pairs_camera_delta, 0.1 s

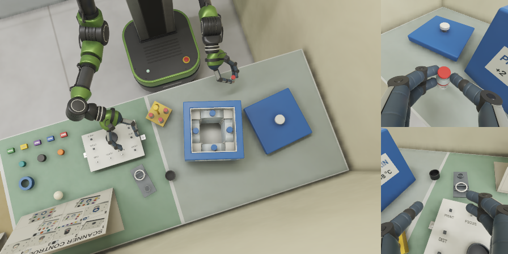R -259 54 1203, 49 73 48, -79 60 -9, 69, tips 0 -44 146, 12 43 147, -12 42 147. L 179 -214 1266, 63 59 50, -63 77 -11, 17, tips 0 17 146, 12 -16 146, -12 -18 147. Base. Camera 1350, 1 -15 -99

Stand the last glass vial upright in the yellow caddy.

R: position x=+0 y=+0 z=+0 grip=+1 thumb thumb_x=+0 thumb_y=+0 thumb_z=+0 index index_x=+0 index_y=+0 index_z=+0 middle middle_x=+0 middle_y=+0 middle_z=+0 | L: position x=-87 y=+13 z=-2 rotation rx=-0.5 ry=+0.8 rz=+9.0 grip=-15 thumb thumb_x=+0 thumb_y=-7 thumb_z=-2 index index_x=+0 index_y=+4 index_z=-1 middle middle_x=+0 middle_y=+7 middle_z=-2 | base forward=+0 left=+0 turn_left=+0.0
